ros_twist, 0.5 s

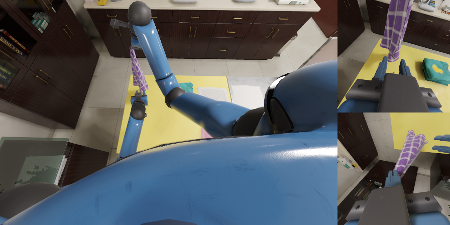R 669 -36 1301, 51 16 -85, -85 25 -46, 2. L 567 15 1047, 87 -17 -47, -20 -98 -1, 35. Base. Camera 87 -19 1740, 38 -13 -91, -31 -95 0

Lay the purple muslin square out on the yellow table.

right_twist: {linear: {x: 0.000, y: 0.000, z: 0.000}, angular: {x: 0.00, y: 0.00, z: 0.00}}
right_gripper: {position: 0.000}
left_twist: {linear: {x: 0.045, y: -0.011, z: -0.023}, angular: {x: -0.02, y: 0.01, z: 0.02}}
left_gripper: {position: 0.035}
cmd_vel: {linear: {x: 0.000, y: 0.000}, angular: {z: 0.000}}
